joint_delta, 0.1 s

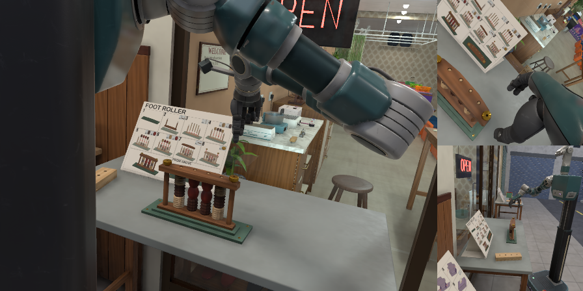R joints -18 61 9 140 37 -79 47, 382 -281 295, -2 0 -100, 99 -14 -2, 73, tips 15 3 124, 24 91 125, 6 91 125, -10 40 66, -21 39 59. Torso joints 884. Base. Camera -457 -191 504, 96 -5 -28, -3 -100 9

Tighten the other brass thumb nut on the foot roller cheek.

R498499500498498502499500t500501500i501500500m500500500r500500500l500500500 B500500500
